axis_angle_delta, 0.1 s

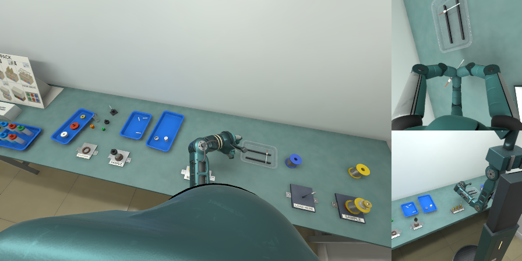R 508 -16 104, 40 -39 -83, -62 55 -56, 1, tips 0 -9 136, 7 4 137, -8 4 137. Base. Camera 96 24 817, 52 19 -84, 34 -94 0

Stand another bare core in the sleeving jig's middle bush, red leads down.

position: -1.0 1.3 0.4; rotation: -0.58 0.02 0.81 9.2; gripper: 0.0; thumb: 0.0 0.3 -0.2; index: -0.4 -0.3 -0.4; middle: 0.5 -0.3 -0.4
base: 0.0 0.0 0.0
